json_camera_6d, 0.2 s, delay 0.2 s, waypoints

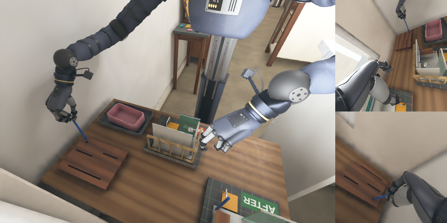R -381 26 610, 0 68 74, -35 69 -64, 0, tips 14 37 125, 21 46 124, 4 55 126, -13 47 122, -27 49 109. L 151 91 457, 1 68 74, 97 -19 16, 75, tips 15 -2 124, 24 -92 125, 7 -91 126, -10 -41 66, -21 -39 59. Base. Camera 1487, -1 -68 -73
{"right": {"position": [-0.381, 0.026, 0.610], "rotation": [0.936, 0.262, -0.235, -0.352, 0.688, -0.635], "gripper": 0.000, "thumb": [0.014, 0.037, 0.125], "index": [0.021, 0.046, 0.124], "middle": [0.004, 0.055, 0.126], "ring": [-0.013, 0.047, 0.122], "little": [-0.027, 0.049, 0.109]}, "left": {"position": [0.151, 0.091, 0.457], "rotation": [-0.251, -0.711, 0.657, 0.968, -0.190, 0.163], "gripper": 0.075, "thumb": [0.015, -0.002, 0.124], "index": [0.024, -0.092, 0.125], "middle": [0.007, -0.091, 0.126], "ring": [-0.010, -0.041, 0.066], "little": [-0.021, -0.039, 0.059]}, "base": [0.000, 0.000, 0.000]}

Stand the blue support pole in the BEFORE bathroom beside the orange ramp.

{"right": {"position": [-0.295, -0.010, 0.604], "rotation": [0.934, 0.257, -0.250, -0.358, 0.687, -0.632], "gripper": 0.000, "thumb": [0.016, 0.043, 0.123], "index": [0.021, 0.045, 0.124], "middle": [0.004, 0.052, 0.124], "ring": [-0.013, 0.047, 0.122], "little": [-0.027, 0.049, 0.109]}, "left": {"position": [0.151, 0.092, 0.457], "rotation": [-0.251, -0.710, 0.658, 0.968, -0.190, 0.164], "gripper": 0.075, "thumb": [0.015, -0.001, 0.124], "index": [0.024, -0.092, 0.125], "middle": [0.007, -0.092, 0.126], "ring": [-0.010, -0.041, 0.066], "little": [-0.022, -0.040, 0.058]}, "base": [0.000, 0.000, 0.000]}
